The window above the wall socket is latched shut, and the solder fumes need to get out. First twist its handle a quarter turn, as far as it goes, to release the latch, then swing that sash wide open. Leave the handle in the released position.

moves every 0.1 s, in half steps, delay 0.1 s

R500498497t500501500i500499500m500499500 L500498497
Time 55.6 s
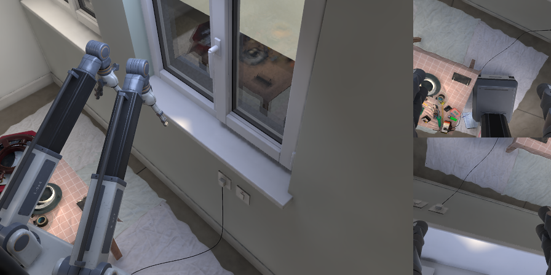C549 R431765513500600500410500545126t500425646i512574647m488574647e427713490 L392762537500600499590500457126t500575645i512426647m488426647e382711516

R500498497501504499500t500509500i500491500m500491500
R501498499504510496500t500512500i500488500m500488500 L500496497
R504496501509522492500t500511500i500489500m500489500
R507496504515536489500t500508499i500490499m500490499
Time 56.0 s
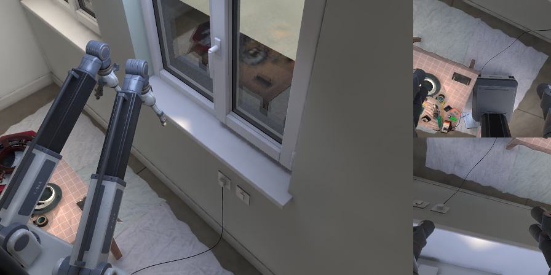C549 R431765513502600502413501549111t500435646i512563647m488563647e426713489 L392762537500600499590500457126t500575645i512426647m488426647e383711516

R512496505522550487500t500506500i500489500m500489500
R519494506527562484500t500506500i500489500m500489500
R526490507534570485500t500506500i500488500m500488500
R530486508542576486500t500507500i500489500m500489500
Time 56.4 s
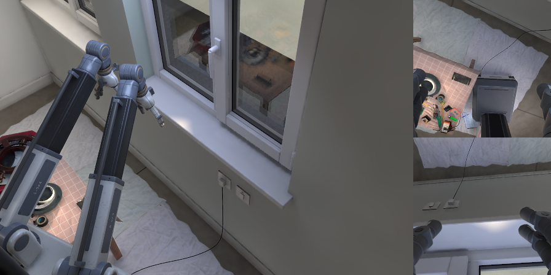C549 R435764515515598515438498578091t500443646i512551647m488551647e423714484 L392762537500600499590500457126t500575645i512426647m488426647e383711516

R536482508547578489500t500508500i500489500m500489500
R539476508553578491500t500509500i500488500m500488500
R543472506558576495500t500509500i500495500m500495500
R544468504562572496500t500509500i500495500m500495500
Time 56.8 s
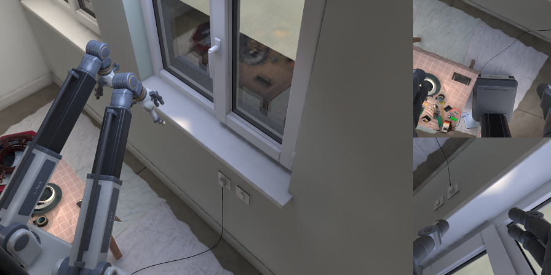C549 R443761517536587533487469594067t500453646i512537647m488537647e418717475 L392762537500600499590500457126t500575645i512426647m488426647e383711516

R548462503565568499500t500508500i500497500m500497500
R548458503568562501500t500501500i500499500m500499500
R548456500571558504500t500509499i500491499m500491499
R547454499574552507500t500504500i500498500m500498500
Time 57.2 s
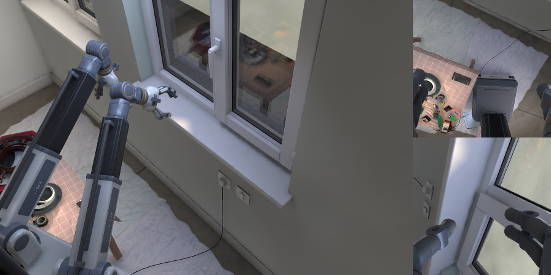C549 R454753519556568548528430566058t500460646i512535647m488535647e417720468 L392762537500600499590500457126t500575645i512426647m488426647e383711516

R545450497576546508500t500505500
R544448496574540510500
R541448493576534511500
R539450492576526511500i500501500m500501500
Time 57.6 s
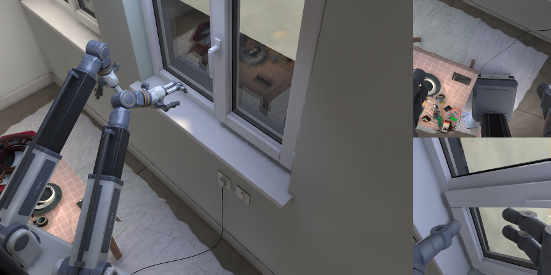C549 R464742519570543557546412510050t500466646i512532647m488532647e417725462 L392762537500600499590500457126t500575645i512426647m488426647e383711516

R536450492576520511500
R534452492574514512500
R529454491573508514500
R525456493570502514500
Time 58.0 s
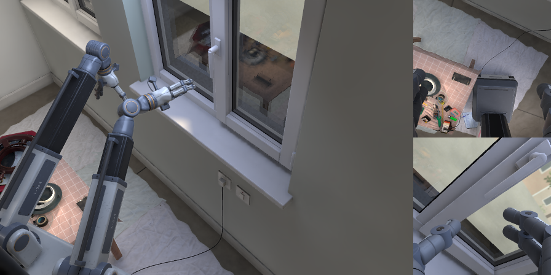C549 R471732518576516563551425458050t500466646i512533647m488533647e420730457 L392762537500600499590500457126t500575645i512426647m488426647e383711516

R522460493567498514500
R521468494563492516500
R520474496558488516500
R517480496552484517500
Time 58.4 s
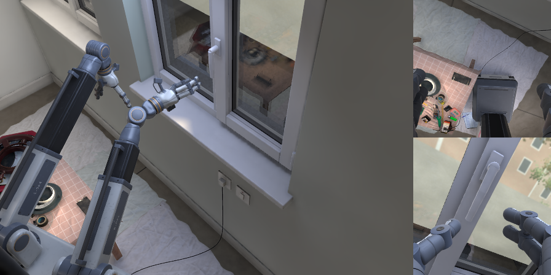C549 R476724517574493567559457431050t500466646i512533647m488533647e425735453 L392762537500600499590500457126t500575645i512426647m488426647e383711516

R514488499544482517500
R511494499536482516500
R510496501529482515500
R508500499523484513500
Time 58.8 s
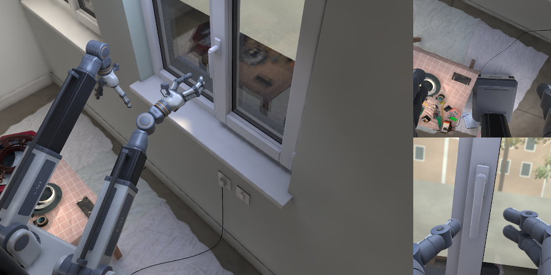C549 R479722517566480572571486431050t500466646i512533647m488533647e431740450 L392762537500600499590500457126t500575645i512426647m488426647e383711516

R506502500516488509500
R504500498510494506500
R501498499504496504500
R500498497
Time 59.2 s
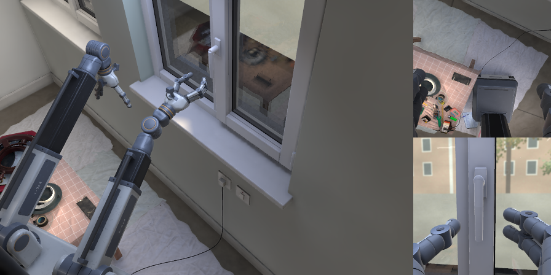C549 R480722518562476574576497435050t500466646i512533647m488533647e434743449 L392762537500600499590500457126t500575645i512426647m488426647e383711516

hold
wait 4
R498494496
hold
R498494496
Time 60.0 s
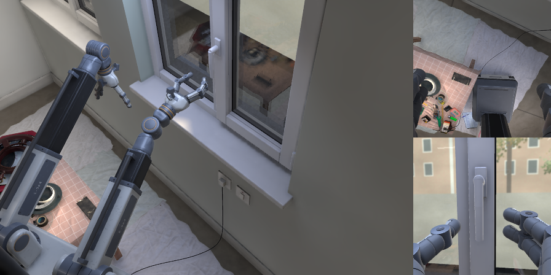C549 R480722517562477575577498436050t500466646i512533647m488533647e434743449 L392762537500600499590500457126t500575645i512426647m488426647e383711516

hold
hold
R505502507497500503500t500501500i500499500m500499500
R513510519493500507500t500506499i500496499m500496499
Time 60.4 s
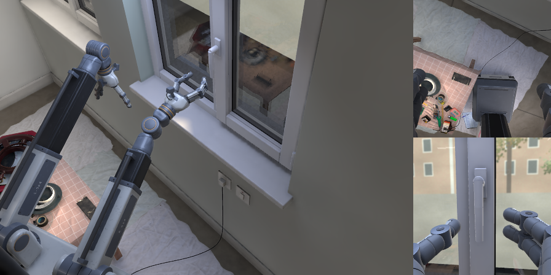C549 R480722517562477575577498436050t500466646i512533647m488533647e434743449 L392762537500600499590500457126t500575645i512426647m488426647e383711516

R522516533489500512500t500504500i500496500m500496500
R530518542485500514500t500506499i500495499m500495499
R534514546485500514500t500516495i500487497m500487497
R534510543485500514500t500505500i500495500m500495500
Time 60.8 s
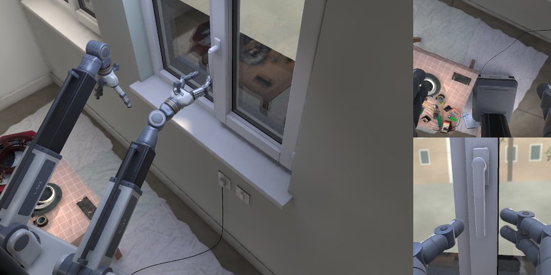C549 R486726525564488576577499436039t500472645i512528646m488528646e438740455 L392762537500600499590500457126t500575645i512426647m488426647e383711516

R531506538488500513500t500502501i500497501m500497501
R526502534491500510500i500501501m500501501
R519500524t500508498i500493499m500493499
R512498513t500502500i500498500m500498500
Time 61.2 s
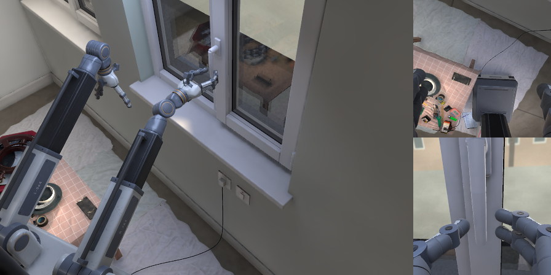C549 R492728533564500577577500436029t500477645i512523646m488523646e444735463 L392762537500600499590500457126t500575645i512426647m488426647e383711516

R504498504t500509497i500493498m500493498
Rt500496502i500502501m500502501
Ri500502501m500502501
Rt500494502
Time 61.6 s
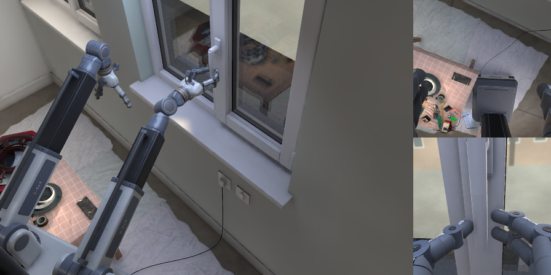C549 R493728535564500577577500436021t500481645i512519646m488519646e445735465 L392762537500600499590500457126t500575645i512426647m488426647e383711516

R500496497t500498501
hold
R500496497499500499500t500501500
R504496493494500495500
R509494487487500488500
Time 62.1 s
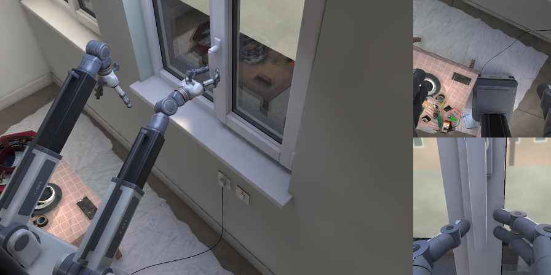C549 R494728535564500577577499436026t500477646i512521646m488521646e446735465 L392762537500600499590500457126t500575645i512426647m488426647e383711516

R516492479477500477500
R525490472465502467500
R535484464458502457500t500504498
R543478458453502453500t500510497
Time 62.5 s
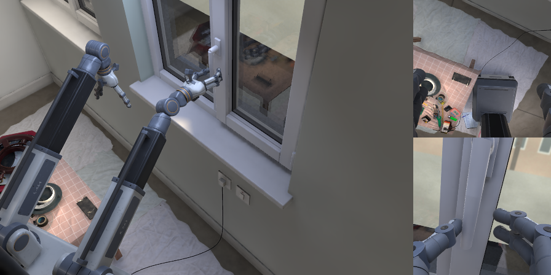C549 R496727532564503577574473439037t500467648i512521646m488521646e447733463 L391762537500600499590500457126t500575645i512426647m488426647e382711516

R545472455450504451500t500516496
R543466455449504447500t500519496 L501496496
R539458459449502447500t500521495
R535450464449502447500t500523494
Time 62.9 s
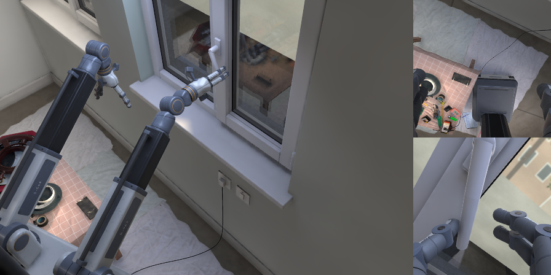C549 R503722525567507574556430456038t500466647i512521646m488521646e451727458 L391762537500600499590500457126t500575645i512426647m488426647e383711516

R529444467450502448500t500524494
R524440473452502449500t500524493 L501496496
R517438478455502452500t500524493
R512440484459502453500t500523493
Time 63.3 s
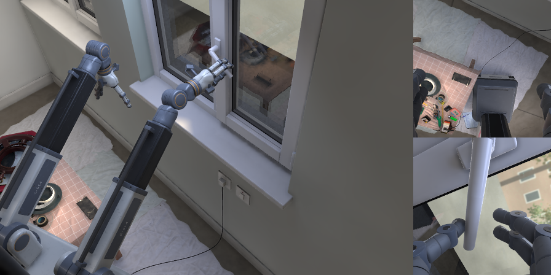C549 R507713521570510571527405486030t500474646i512521646m488521646e454718456 L392762537500600499590500457126t500575645i512426647m488426647e382711516

R505444488466500460500
R501452493472500468500t500520493
R500460494480500477500
R497468495488500484500
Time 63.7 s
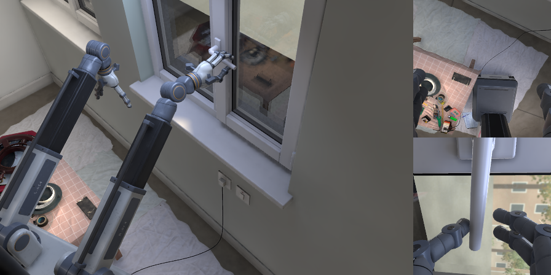C549 R509705519572509569503401511025t500479646i512521646m488521646e454711457 L392762537500600499590500457126t500575645i512426647m488426647e382711516

Rt500517493
R497484495498500496500
Rt500517493
hold
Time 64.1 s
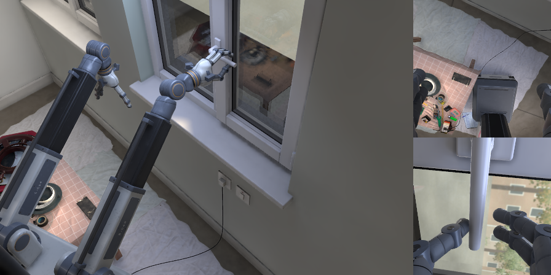C549 R508704519572509568498401515026t500478646i512521646m488521646e454709457 L392762537500600499590500457126t500575645i512426647m488426647e382711516

R498488496503500500500
R503494500509500505500t500518493
R509502505513500512500t500510496i500496500m500496500
R516502512512500511500t500504499
R519498517509500508500t500509497i500494498m500494498
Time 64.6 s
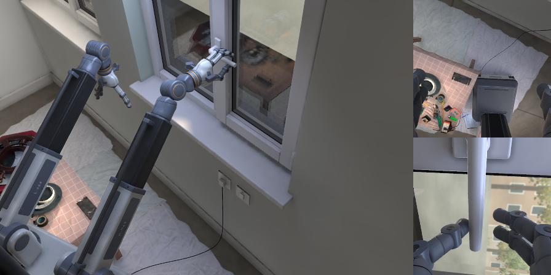C549 R509704520572508569502401510025t500478645i512520646m488520646e455710458 L392762537500600499590500457126t500575645i512426647m488426647e382711516

R516496515t500518493i500488495m500488495
R511494512t500527486i500481491m500481491
Rt500525487i500483492m500483492
R499490499t500522489i500486495m500486495
